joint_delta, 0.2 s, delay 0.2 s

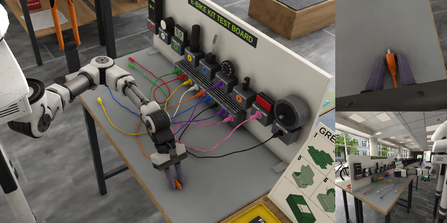R joints -33 84 92 124 -83 -61 -2, 588 -306 15, 0 -50 -86, -100 -2 1, 24. Torso joints 602. Base. Camera 141 -952 1036, 40 63 -67, 84 -54 0

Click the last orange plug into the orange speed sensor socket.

R500499502499502501500476 B500500500
